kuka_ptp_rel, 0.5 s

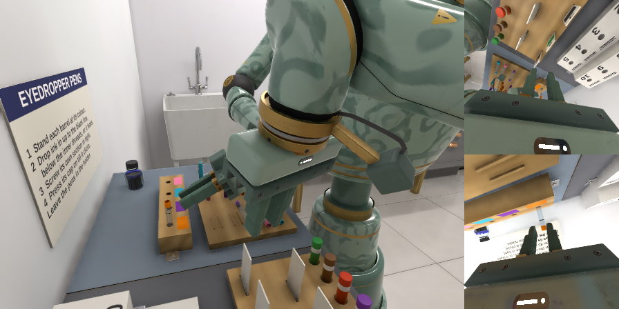R joints 46 2 -98 90 15 -109 -42, 433 61 94, 89 1 -46, 2 100 7, 21. L joints 20 55 -23 126 106 -114 13, 353 262 177, 8 -25 -96, 94 34 -1, 22. Torso joints 450. Base. Camera 451 496 367, -23 -89 -39, -97 25 0

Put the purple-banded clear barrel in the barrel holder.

R: PTP_REL {A1 -7.28, A2 11.97, A3 14.08, A4 17.63, A5 12.79, A6 10.84, A7 14.86}
L: PTP_REL {A1 -0.16, A2 -0.06, A3 0.07, A4 -0.11, A5 -0.14, A6 0.08, A7 -0.19}
